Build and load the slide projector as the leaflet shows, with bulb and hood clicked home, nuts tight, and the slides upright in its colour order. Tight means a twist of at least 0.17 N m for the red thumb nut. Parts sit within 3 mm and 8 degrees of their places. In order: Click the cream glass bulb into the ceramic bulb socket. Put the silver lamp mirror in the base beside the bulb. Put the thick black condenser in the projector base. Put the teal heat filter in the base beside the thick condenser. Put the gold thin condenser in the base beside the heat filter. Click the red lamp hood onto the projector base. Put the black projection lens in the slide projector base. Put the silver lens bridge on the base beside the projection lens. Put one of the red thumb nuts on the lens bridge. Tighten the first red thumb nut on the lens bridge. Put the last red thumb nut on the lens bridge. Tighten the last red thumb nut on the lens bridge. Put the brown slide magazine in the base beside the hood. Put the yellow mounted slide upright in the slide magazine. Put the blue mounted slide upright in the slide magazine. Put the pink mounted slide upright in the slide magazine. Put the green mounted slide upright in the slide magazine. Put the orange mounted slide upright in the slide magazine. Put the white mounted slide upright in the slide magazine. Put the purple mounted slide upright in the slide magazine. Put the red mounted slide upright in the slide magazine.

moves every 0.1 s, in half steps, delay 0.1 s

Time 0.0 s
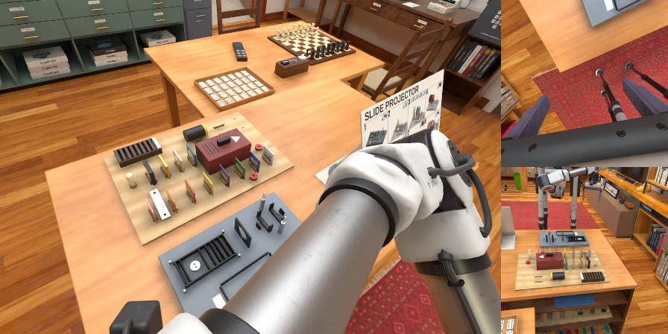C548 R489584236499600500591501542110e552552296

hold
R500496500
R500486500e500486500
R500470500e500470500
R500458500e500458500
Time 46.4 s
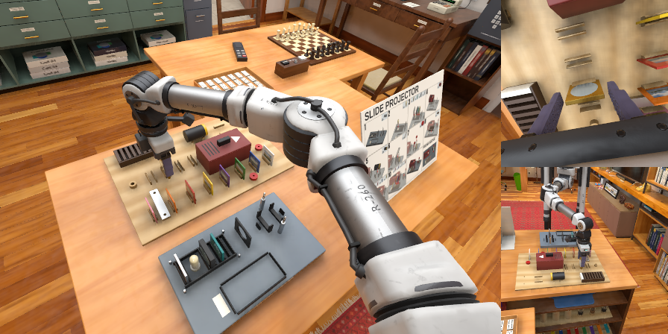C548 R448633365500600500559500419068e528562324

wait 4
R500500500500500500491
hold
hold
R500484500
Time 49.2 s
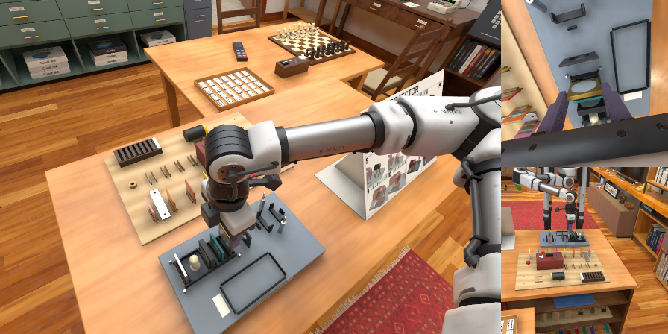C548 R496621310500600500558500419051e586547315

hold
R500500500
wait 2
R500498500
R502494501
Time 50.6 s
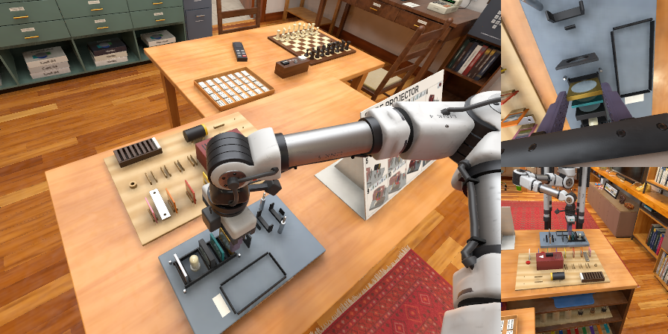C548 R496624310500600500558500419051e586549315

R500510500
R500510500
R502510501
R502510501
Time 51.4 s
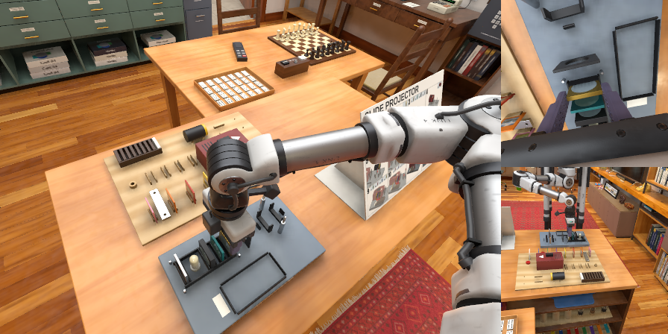C548 R496627310500600500558500419051e585550316

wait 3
R500500500500500500514
R500500500500500500511
hold
hold
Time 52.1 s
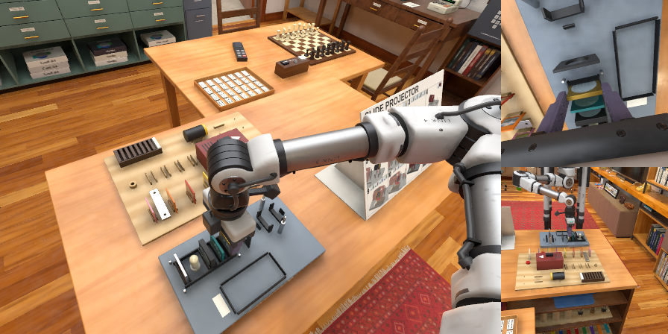C548 R496627310499600500558500419058e586550316

hold
hold
hold
hold
R500486500
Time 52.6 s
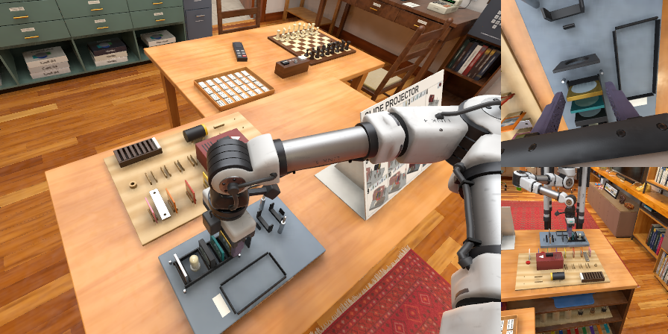C548 R496627310499600500558500419062e586550316

R500468503500500500467
R499454514
R497450532
R493458562
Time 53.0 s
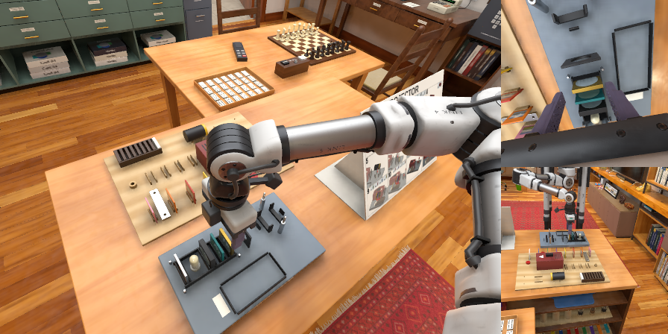C548 R496619312499600500558500419062e586547315

R491470590
R488482604
R488490606
R487492608
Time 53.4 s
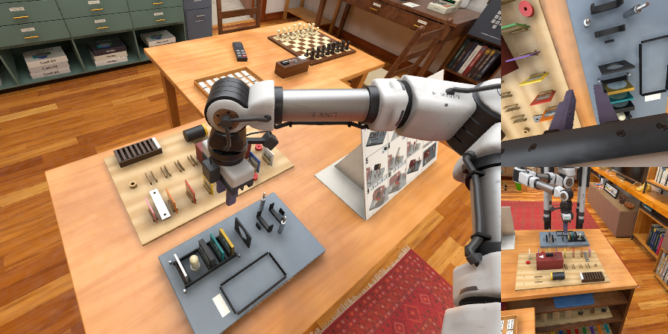C548 R494613331499600499558500419029e584545316

R488492609
R488492609
R488492609
R487492608501502498500
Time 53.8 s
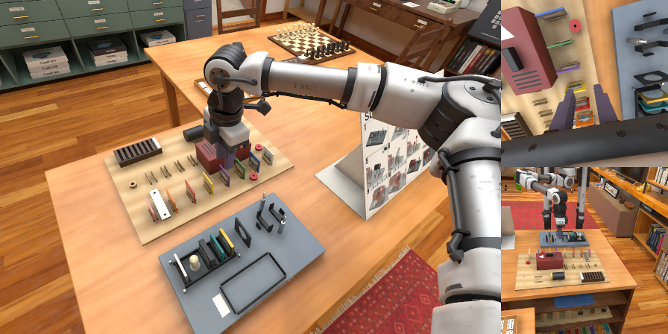C548 R491611355499600499558500419029e577546319

R486494605
R490500595503500500500
R491508580
R493522559
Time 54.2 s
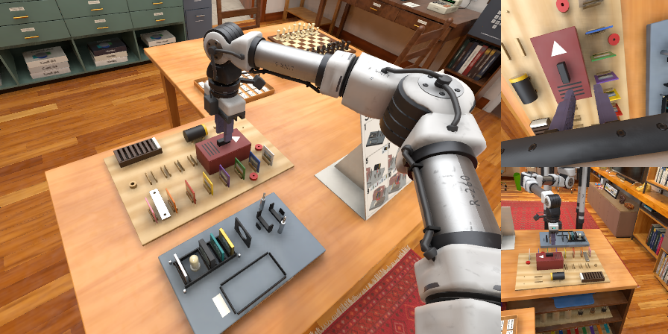C548 R489610376499600499558499418029e564548323

R495534537
R498534519
R498526506
R500512500
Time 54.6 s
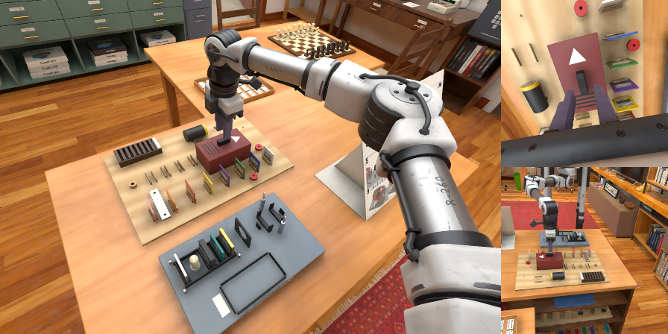C548 R488616383499600499558500418029e557552325

R500504500
hold
hold
R500510503
R502522507501498498500
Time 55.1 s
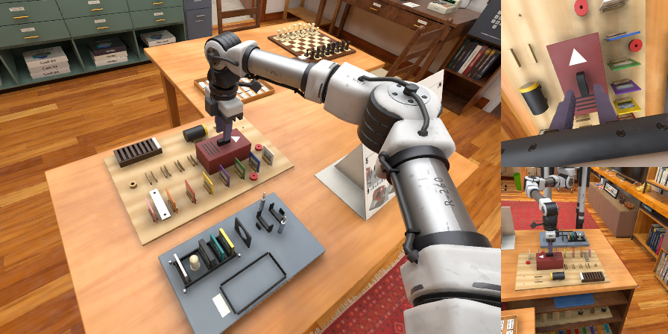C548 R488617383499600500558500418029e557553325

R501532506
R500532503
R500526500
R500518500
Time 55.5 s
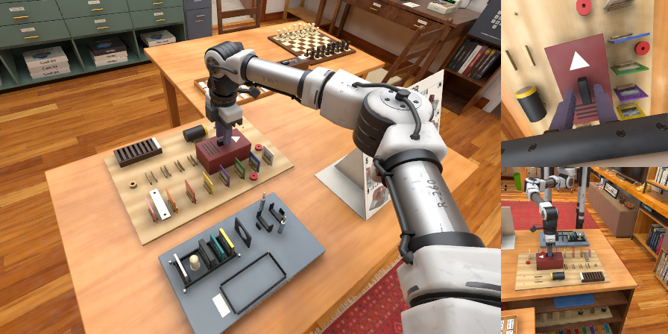C548 R488623384500600500558500419029e556556325

R500510500
hold
hold
R500500500500500500478
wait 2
